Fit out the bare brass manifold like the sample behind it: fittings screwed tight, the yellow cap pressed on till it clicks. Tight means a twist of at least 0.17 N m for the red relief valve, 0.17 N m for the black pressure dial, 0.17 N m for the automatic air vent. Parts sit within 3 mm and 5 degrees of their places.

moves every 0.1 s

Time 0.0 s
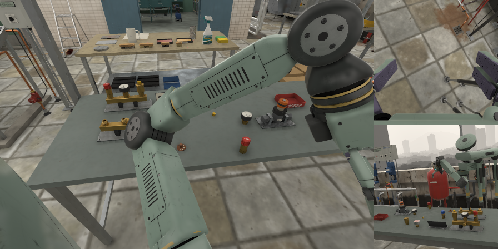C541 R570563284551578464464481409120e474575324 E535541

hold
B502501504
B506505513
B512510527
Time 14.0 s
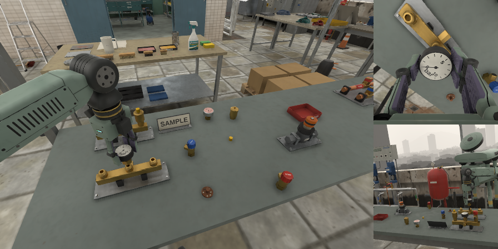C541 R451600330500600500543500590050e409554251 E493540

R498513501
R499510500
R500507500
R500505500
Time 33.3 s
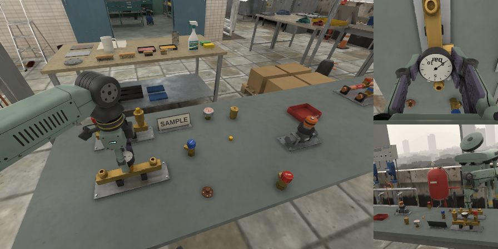C541 R450608330500600500480500598050e410552249 E493540

R500500500500508500493
R500500500500518500504
R500500500500532501500
R500500500500544501500
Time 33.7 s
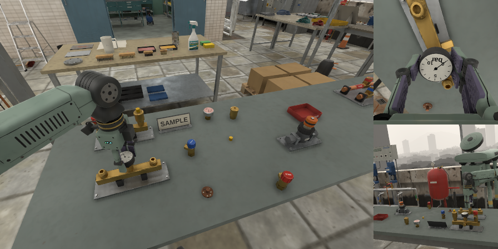C541 R450608330500600500516500599050e409555250 E493540

R500500499500550500500
R500500499500551500500e494522504
R500500499500550500500e497511502
R500500499500551500500e500501500
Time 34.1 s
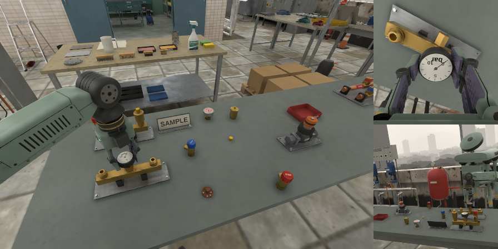C541 R450608330500600501579500561050e407562252 E493540

R500500499500551500500
R500500499500551500500e501498500
R500500499500551500500
R499500499500551500500e500502501
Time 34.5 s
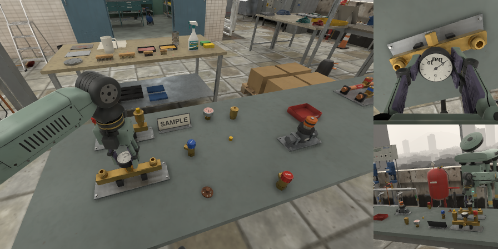C541 R450608331500600501600500499050e407562252 E493540

R499500499499551501500e500496498
R499500499500550501500
R499500499500551501500e500499499
R499500499500552501500e501496499
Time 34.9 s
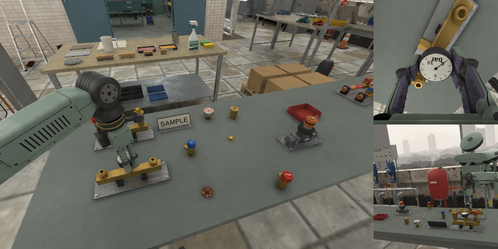C541 R450608331501600500572500430050e407562252 E493540

R499500499500551501500
R499500499500551501500e500497498
R499500499500551501500e500496498
R498500499501551501500e499503498
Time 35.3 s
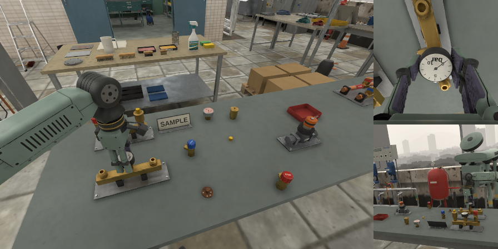C541 R450609331500600500494500400050e407562252 E493540

R498500499501550500500e501497497
R498500499501550500500
R498500499501546500500e500502499
R499500500501541500500e501495497
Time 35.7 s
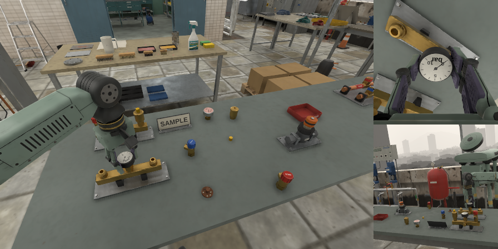C541 R450608330500600500436500423050e407563252 E493540

R499500500501535500500
R498500500501531500500
R498500500500528500500e499503499
R499500500500525500500e501491495
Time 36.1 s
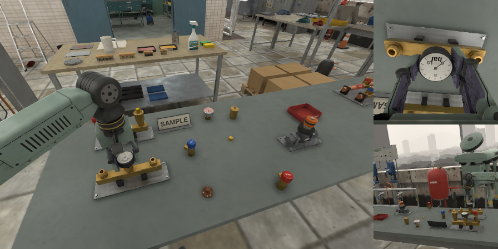C541 R450608330500600500406500466050e407563252 E493540

R499500499500521500500
R499500499500518500500
R499500499500511500500
hold
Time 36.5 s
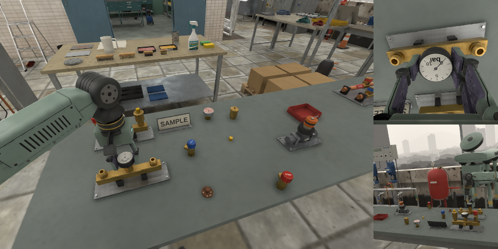C541 R450609330500600500401500484050e407562252 E493540

hold
R499500500500501500525
hold
hold
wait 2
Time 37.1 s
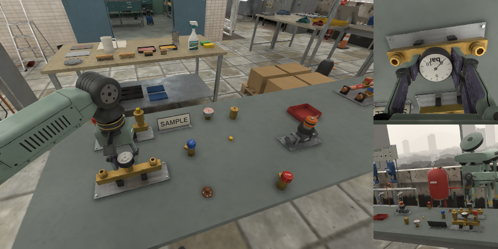C541 R450609330500600500401500485050e407562252 E493540

hold
hold
hold
hold
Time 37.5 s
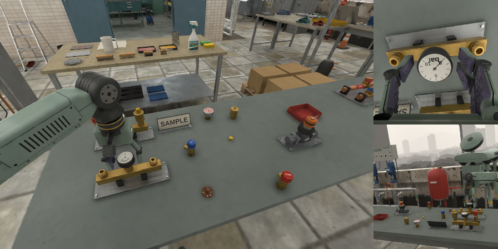C541 R450609330500600500401500485075e407562252 E493540

hold
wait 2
R500491500500496500500e502490498
R502481500500490500500
R510474503500480500500
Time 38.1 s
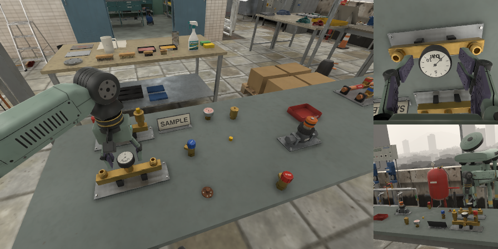C541 R450605330500600500402500479075e408559252 E493540

R521474506500471500500
R537480510500467500500
R549489513500467500489e515477532
R554496515500467499500e512493541
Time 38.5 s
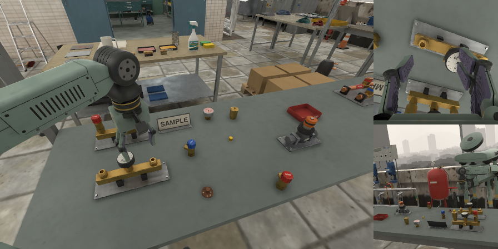C541 R465596334500600500422500438074e414547261 E493540

R555500515501466498500e511504545
R555502513503466495500e511504539
R555502511504467493500e512504534
R556502508504467492500e512506532
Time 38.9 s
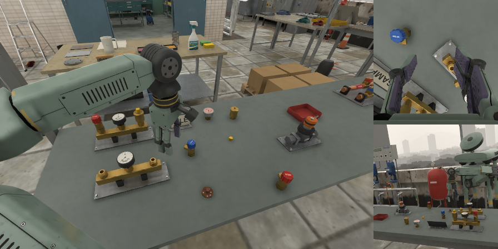C541 R489596340504600504462506408064e419548278 E493540

R556503504503467492500e513511534
R557503499502466491500e515505530
R557503494502467490500e516504528
R555502489502467490500e517500525
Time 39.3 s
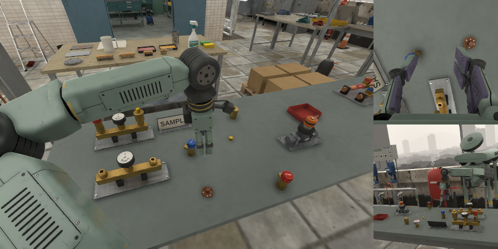C541 R513597340512599512512511401064e426549292 E493540

R554502485501467489500e519502526
R552502481500468488500e521507528
R552502478499468487500e523504527
R552502477498468487500e528499527
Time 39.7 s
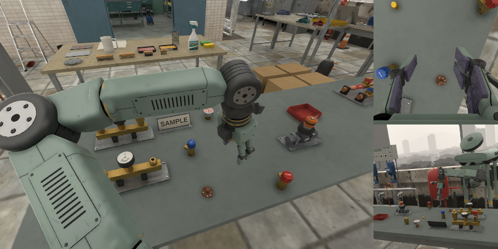C541 R537598332520596520558505419064e436550304 E493540

R552502477497468487500e532498528
R550502477497469486500e537506531
R549502477496469485500e539503528
R543502481495469484500e536506524
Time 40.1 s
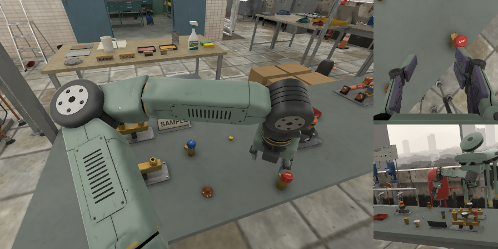C541 R558599322528592527588487454064e452550316 E493540

R534501485495470485500e530502517
R523501490496478488500e521499509
R516500493498487492500e514496505
R508500496499494496500
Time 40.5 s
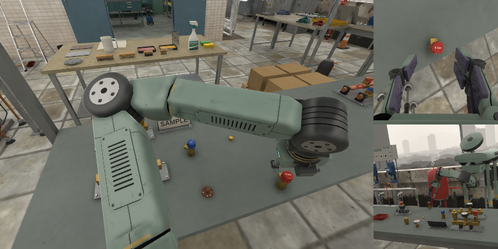C541 R570600317534588533594470486064e463550321 E493540

hold
hold
hold
R504507504496495501500
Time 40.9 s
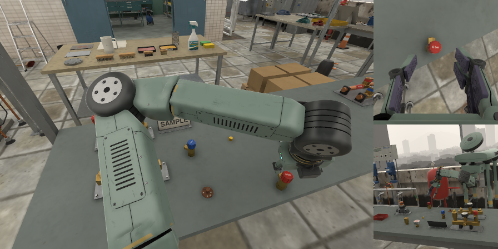C541 R570600316534588533594469487064e463550321 E493540

R509514508491490502500
R510517510484481505500
R509517510478472508500
R509516509478467511500e540513515
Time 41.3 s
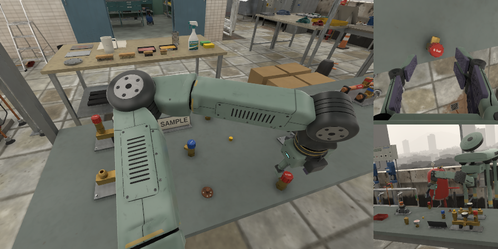C541 R574606320523595523596474513064e473550325 E493540

R509516508480468513500e541519515
R508515507485476511500e532514510
R505510505492485507500
R502504502497493503500
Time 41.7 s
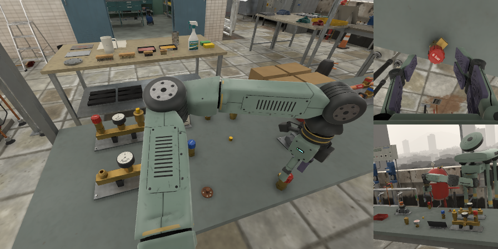C541 R577612323500600501583499556064e487556330 E493540

R501501501
hold
R500500500
hold
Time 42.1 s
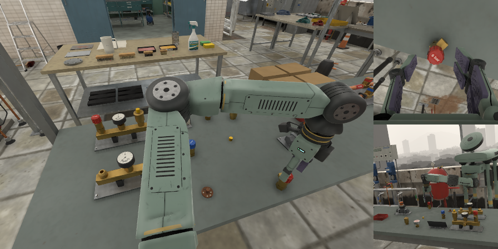C541 R578613323500600500582500558064e488556330 E493540

hold
R500504500
R500508500
R500511500
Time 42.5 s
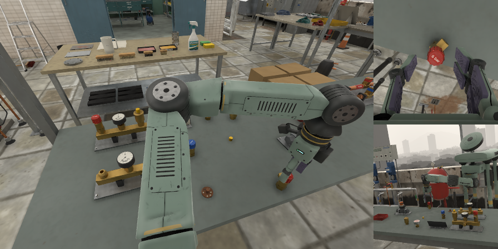C541 R578614323500600500582500557064e488556330 E493540

R500511500
R500510500
R500508500500500500478
R500506500
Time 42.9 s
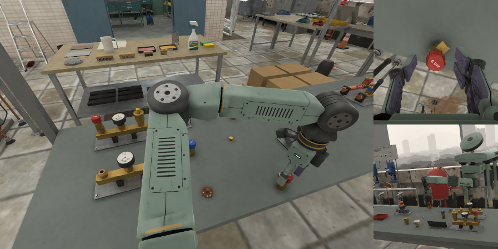C541 R578619323500600500582500557064e488558330 E493540

R500504500
R500502500
hold
R500500500500500500475
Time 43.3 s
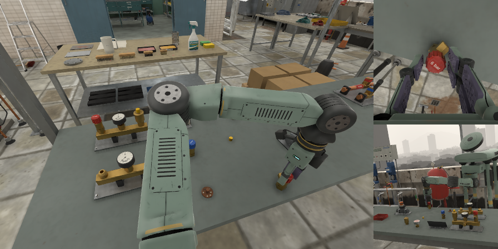C541 R578620323500600500582500557042e488559330 E493540

hold
hold
hold
hold
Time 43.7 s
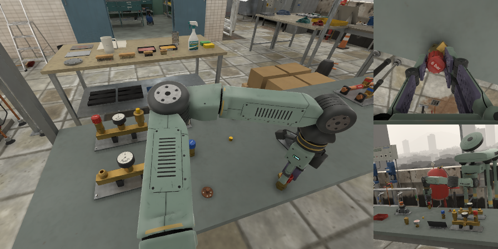C541 R578620323500600500582500557029e488559330 E493540

hold
hold
hold
R500491500
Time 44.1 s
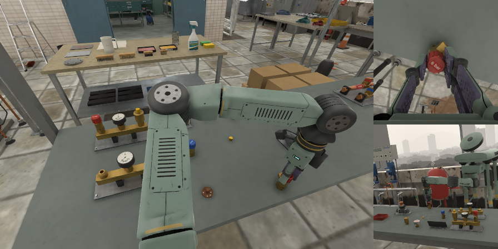C541 R578620323500600500582500557028e488559330 E493540

R500480500
R499468500500499500500
R497459500500498500500
R492451502500497500500e494480492
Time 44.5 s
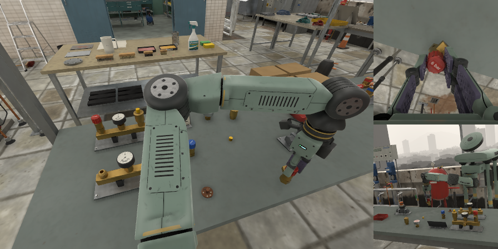C541 R577607323500600500581500559028e487553328 E493540

R484450504500497500500e488481491
R472454508500496500500e476483489
R460462511500496500500e466487488
R451475513500496501500e458495488
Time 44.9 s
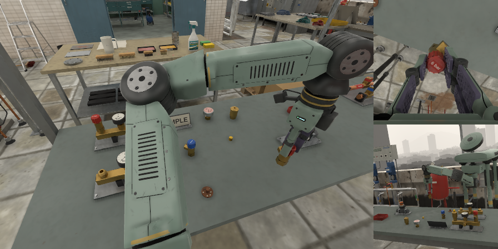C541 R565587327501600500578499563028e477545324 E493540

R448487514500496501500
R445495514500495501500
R444499514500495500500
R443500515499496500500e454513481
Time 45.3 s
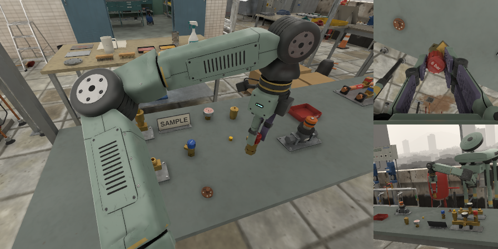C541 R542584333501600501573499568028e456547317 E493540

R445500515499496501500e459514481
R444500515500496501500e459501471
R444500514500496501500e461495466
R443500511500496501500e464503468
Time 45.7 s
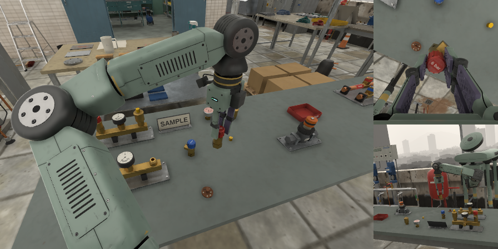C541 R518584339500600500569500573028e438549306 E493540

R443500509500496500500e467501465
R444500504500496500500e469496460
R443499499500495501500
R443499494500495501500e473502458
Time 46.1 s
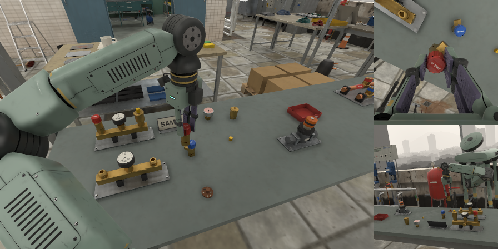C541 R493584341501600500564500577028e424550289 E493540

R443500491500496501500e476497452
R445500485500496500500e478501452
R447499481500496500500e482499450
R446500478500496501500e486496447
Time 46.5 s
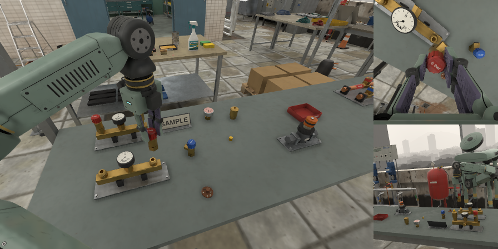C541 R469584335501600500559499581028e414550268 E493540

R448500477500496501500e489502452
R451501478500496500500e493500453
R454502480500496500500e498496456
R461503482499495501500e499499465
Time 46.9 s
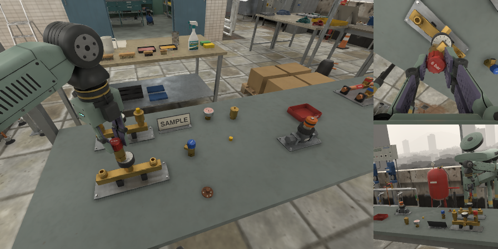C541 R447585325501600501554499584028e411550246 E493540

R470505486499496501500
R480507492500497501500
R489507495500498500500
R495504498
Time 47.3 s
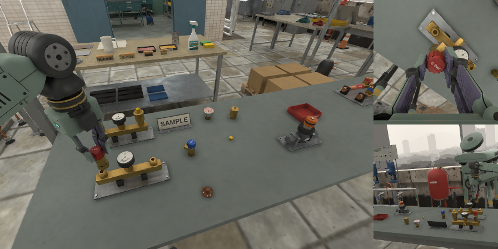C541 R437587321500600500550500587028e410553239 E493540

hold
hold
hold
hold
R495503503
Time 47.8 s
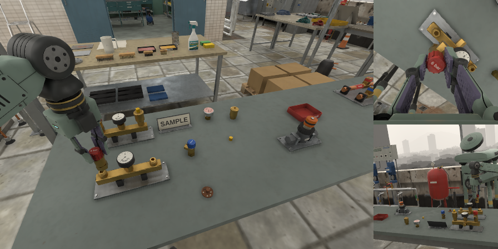C541 R437588321500600500550500587028e410553239 E493540

R489507506
R488510507e501497500
R490512506e503491495
R492513504e502495496
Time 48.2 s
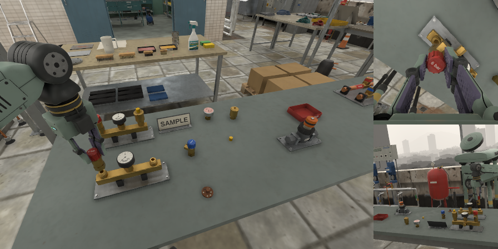C541 R432592324500600500550500587028e410552239 E493540

R495515503
R498513501
R500509500
R500506500
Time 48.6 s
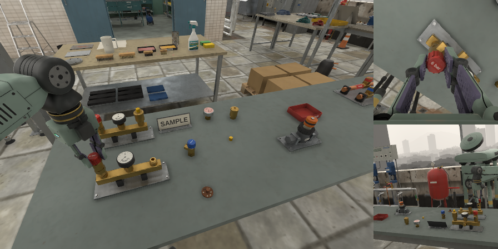C541 R431598324500600500550500587028e409554238 E493540

R500505500
R500504500
R500504500
R500504500
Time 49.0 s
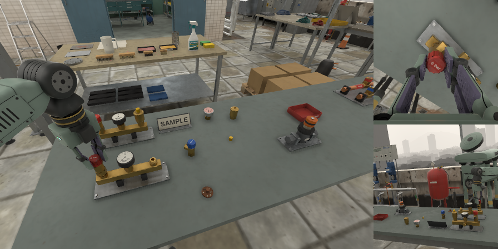C541 R431600324500600500550500587029e409554238 E493540

R500503500
hold
hold
R500502499500508500500
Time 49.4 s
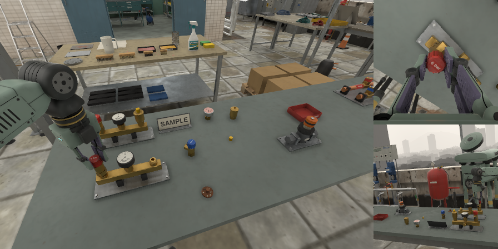C541 R431600325500600500551500586028e409555238 E493540

R500502499500518500500
R500502499500532500500
R500502499500544500500e499504501
R500502499500549500500e499503499
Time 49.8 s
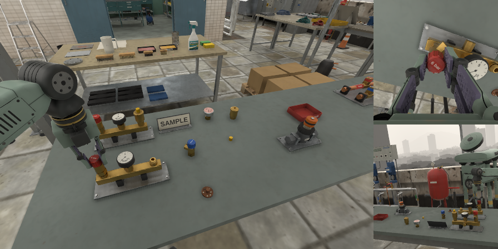C541 R431600325500600501587500549028e408557239 E493540

R500502499500552500500e500500499
R500502499499552500500e500499500
R500502499499553500500e499503501
R500502499500553500500e500500498
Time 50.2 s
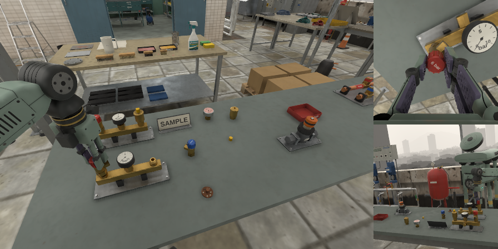C541 R431600325500600500597500474028e408558239 E493540

R500502499500552501500
R500502499500551501500e501498499
R500502499499552501500e500499499
R500502499500552501500e501497499
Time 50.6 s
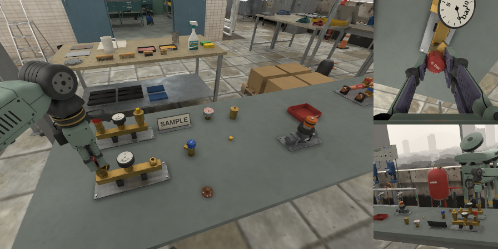C541 R431600325500600500561500420028e408557239 E493540

R500502499500552500500e500500499
R500502499500551500500e499503500
R499502499500552500500e500500498
R499502499500552500500
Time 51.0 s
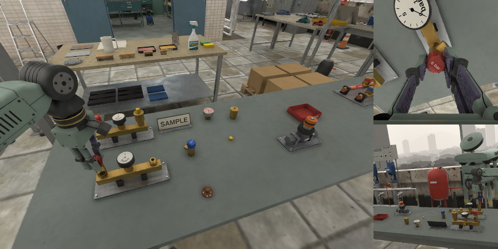C541 R431600325500600500478500402028e408557239 E493540

R499502499500551501500e501498498
R499502499500551500500e501497498
R499502499500551500500e500499498
R499502499500551500500e500501499
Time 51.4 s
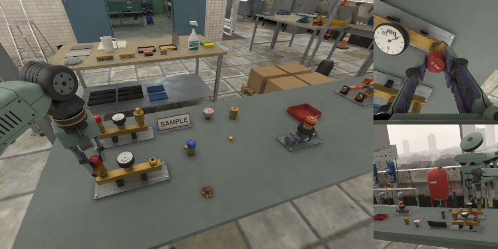C541 R431601325500600500417500445028e408557239 E493540

R499502499500550500500
R499502499500540500500
R499503499500528500515
hold
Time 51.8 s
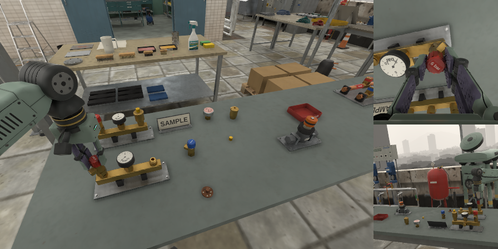C541 R431601324500600500400500493031e407561240 E493540

R499502500500496500500
R500500500500474500500e503488497
R501499500500456500500
R500499500500447500500
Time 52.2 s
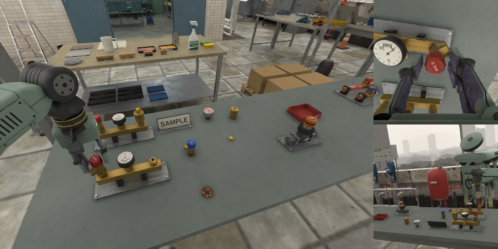C541 R431601325500600500414500450043e408557239 E493540

R500500500500445500500
R500500500500445500500e509476494
R500500500500446500500e505487496
R500500500500446500500e502495498
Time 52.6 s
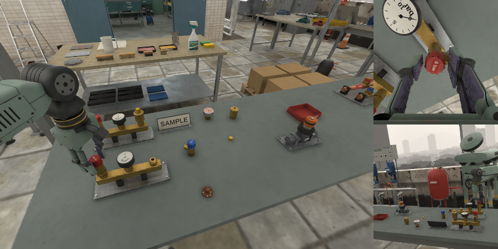C541 R431601324500600500478500402043e411549237 E493540

R500500500500445500500e499502499
R500500500500446500500e500499499
R500500500500445500500e500500499
R500500500500446500500e500500499
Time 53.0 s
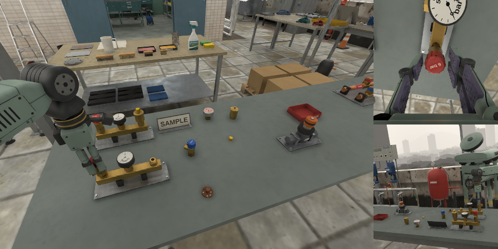C541 R431601324500600500556500417043e411549237 E493540

R500500500500446500500e500500499
R500500500500446500500e500499499
R500500500500446500500e500500500
R500500500500445500500e500500499
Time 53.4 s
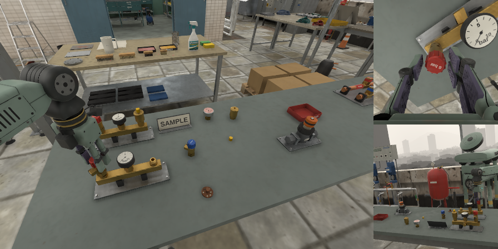C541 R431601324500600500596500473043e411549237 E493540

R500500500500444500500e500501500
R500500500500445500500e500499499
R500500500500447500500e499502500
R500500500500446500500e500500500
